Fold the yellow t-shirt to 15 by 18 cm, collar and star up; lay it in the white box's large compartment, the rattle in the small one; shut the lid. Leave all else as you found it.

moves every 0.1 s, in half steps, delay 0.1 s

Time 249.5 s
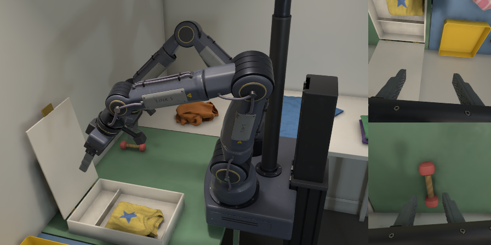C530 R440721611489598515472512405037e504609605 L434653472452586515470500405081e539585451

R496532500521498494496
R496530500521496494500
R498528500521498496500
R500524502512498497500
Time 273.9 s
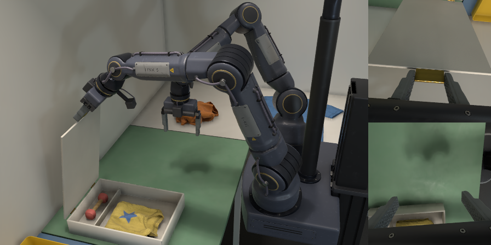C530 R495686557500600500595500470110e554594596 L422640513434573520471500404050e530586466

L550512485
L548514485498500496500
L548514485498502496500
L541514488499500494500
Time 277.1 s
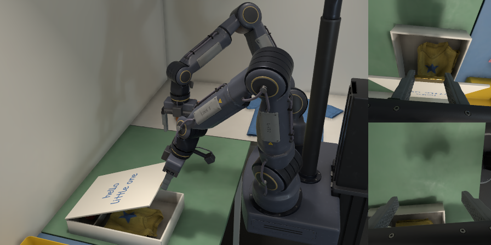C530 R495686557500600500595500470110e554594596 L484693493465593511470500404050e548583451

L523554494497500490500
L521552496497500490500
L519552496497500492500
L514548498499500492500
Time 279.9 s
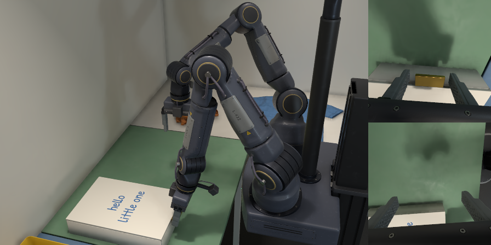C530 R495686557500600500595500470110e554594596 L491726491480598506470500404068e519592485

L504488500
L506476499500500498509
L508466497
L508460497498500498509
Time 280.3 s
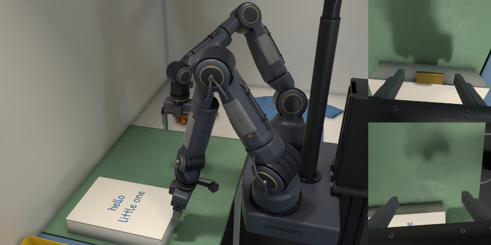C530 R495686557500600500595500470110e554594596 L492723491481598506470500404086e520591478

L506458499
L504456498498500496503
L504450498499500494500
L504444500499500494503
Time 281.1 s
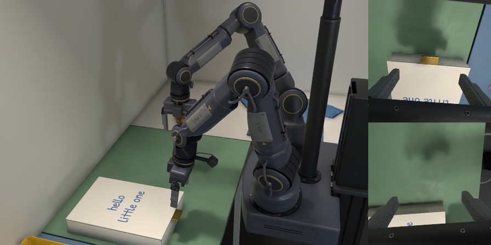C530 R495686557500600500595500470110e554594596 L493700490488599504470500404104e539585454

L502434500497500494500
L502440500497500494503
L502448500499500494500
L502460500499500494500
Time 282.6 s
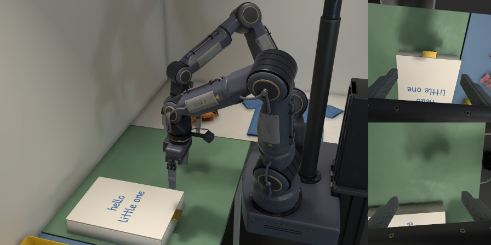C530 R495686557500600500595500470110e554594596 L493683490495600502470500404110e549584448

hold
hold
hold
hold
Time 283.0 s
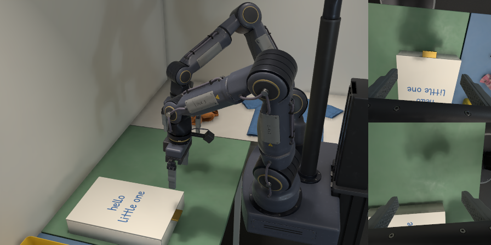C530 R495686557500600500595500470110e554594596 L493683490495600502470500404110e549584448

hold
hold
hold
hold
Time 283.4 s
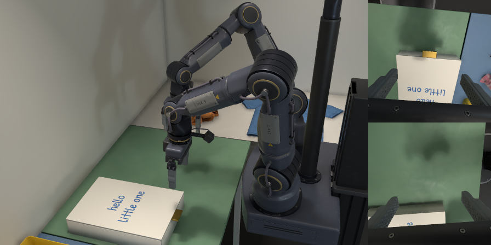C530 R495686557500600500595500470110e554594596 L493683490495600502470500404110e549584448

done
